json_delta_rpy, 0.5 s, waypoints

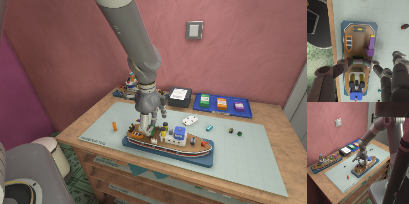R 491 100 88, 1 1 -100, 89 45 2, 30, tips 0 -28 175, 30 105 172, 0 26 177, -30 95 176. Base. Camera 191 -269 505, 56 64 -53, 73 -68 -5

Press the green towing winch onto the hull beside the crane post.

{"arm": {"position": {"x": -0.4, "y": 1.8, "z": -14.4}, "rotation": {"roll": 0.0, "pitch": 0.0, "yaw": -0.5}, "grip": 0.10, "thumb": {"thumb_x": 0.0, "thumb_y": 30.1, "thumb_z": -12.6}, "index": {"index_x": 0.0, "index_y": -0.3, "index_z": 0.2}, "middle": {"middle_x": 0.0, "middle_y": -45.7, "middle_z": -23.8}, "ring": {"ring_x": 0.0, "ring_y": -0.4, "ring_z": 0.2}}}
